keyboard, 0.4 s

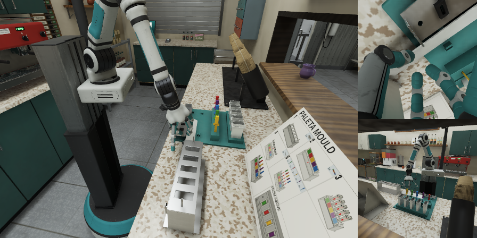R 27 488 656, 32 94 8, 94 -31 -16, 25, tips 0 -20 147, 113 -37 129, 12 17 147, -12 16 147, -113 -37 129. Base. Camera 561, 0 54 84, 100 0 0

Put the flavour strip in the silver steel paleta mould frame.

> d6 f16 w1 l1
